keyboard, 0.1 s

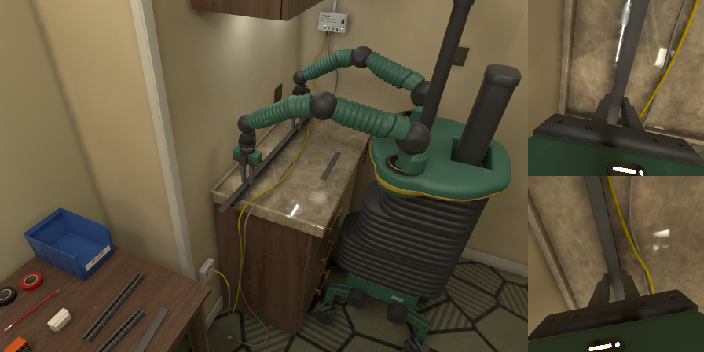R 186 910 1681, 0 100 -1, 90 0 -44, 25. L -56 901 1187, 0 100 -1, 90 0 -44, 25. Base. Camera 999, 1 60 80, 100 -1 0

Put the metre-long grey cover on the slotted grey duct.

R> d6 f2 w13 x25 L> d7 f1 w14 x25
